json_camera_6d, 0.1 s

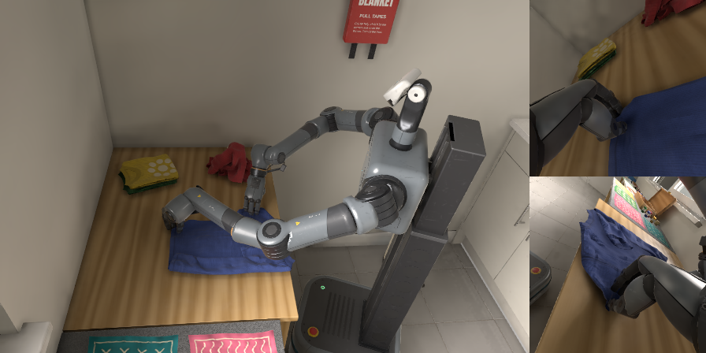R -34 128 1604, -8 76 64, -25 61 -75, 14, tips 16 29 124, 25 58 125, 6 60 124, -13 55 121. L -319 184 1507, -7 76 65, 46 60 -65, 14, tips 17 -31 123, 25 -62 124, 6 -61 124, -13 -57 121. Base. Camera 1156, 8 -76 -65
{"right": {"position": [-0.034, 0.128, 1.604], "rotation": [0.965, 0.221, -0.144, -0.252, 0.606, -0.755], "gripper": 0.014, "thumb": [0.016, 0.029, 0.124], "index": [0.025, 0.058, 0.125], "middle": [0.006, 0.060, 0.124], "ring": [-0.013, 0.055, 0.121]}, "left": {"position": [-0.319, 0.184, 1.507], "rotation": [0.885, -0.253, 0.392, 0.461, 0.599, -0.654], "gripper": 0.014, "thumb": [0.017, -0.031, 0.123], "index": [0.025, -0.062, 0.124], "middle": [0.006, -0.061, 0.124], "ring": [-0.013, -0.057, 0.121]}, "base": [0.000, 0.000, 0.000]}

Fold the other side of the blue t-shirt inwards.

{"right": {"position": [-0.036, 0.134, 1.606], "rotation": [0.965, 0.218, -0.148, -0.252, 0.605, -0.756], "gripper": 0.005, "thumb": [0.017, 0.034, 0.124], "index": [0.024, 0.052, 0.125], "middle": [0.006, 0.056, 0.124], "ring": [-0.012, 0.049, 0.120]}, "left": {"position": [-0.318, 0.191, 1.507], "rotation": [0.885, -0.256, 0.389, 0.461, 0.597, -0.656], "gripper": 0.008, "thumb": [0.017, -0.034, 0.123], "index": [0.025, -0.059, 0.124], "middle": [0.006, -0.058, 0.124], "ring": [-0.013, -0.052, 0.121]}, "base": [0.000, 0.000, 0.001]}
